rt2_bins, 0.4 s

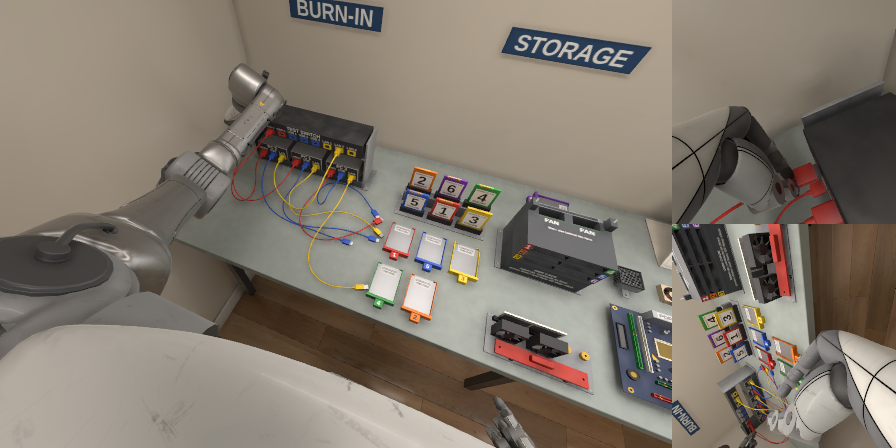R 229 -223 199, 62 71 32, 49 -4 -87, 9, tips 16 33 135, 16 68 135, 7 47 80, -11 44 71. L 742 583 156, 23 -15 -96, 6 -98 16, 0, tips 17 -39 134, 18 -57 136, 7 -48 68, -11 -47 60. Base. Head 22 55. Camera 117 28 747, 53 21 -82, 38 -93 0

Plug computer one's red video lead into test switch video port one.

0 128 128 128 128 128 128 234 128 128 128 128 128 128 128 128 128 128 128 128 130 127 128 128 128 128 254 128 127 128 128 128 128 128 128 128 128 128 128 128 128 128 128 128
